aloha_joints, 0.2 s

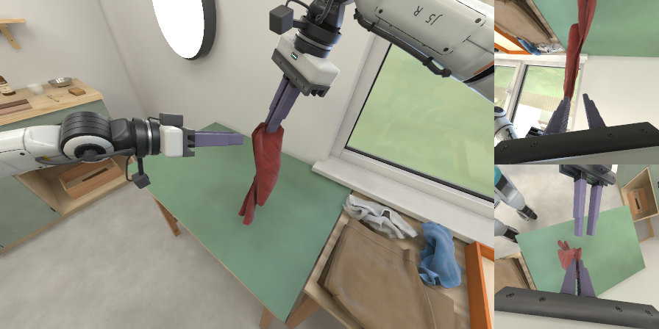R joints 103 25 -75 79 -80 93 -56, 534 -56 420, 15 29 -94, 90 36 25, 5. L joints 94 59 -94 121 -102 18 -147, 516 34 396, 51 -80 -33, 75 59 -30, 32. Torso joints 392. Base. Head 0 41. Camera 154 0 629, 75 0 -66, 0 -100 0
[1.638, 1.025, -1.634, 2.110, -1.780, 0.318, -2.568, 0.25, 1.800, 0.434, -1.302, 1.380, -1.391, 1.632, -0.969, 0.04, 0.392, 0.000, 0.000, 0.000, 0.001, 0.720]

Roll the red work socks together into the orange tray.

[1.632, 1.043, -1.652, 2.131, -1.778, 0.235, -2.734, 0.25, 1.799, 0.434, -1.302, 1.380, -1.392, 1.632, -0.972, 0.00, 0.392, 0.000, 0.000, 0.000, 0.001, 0.720]
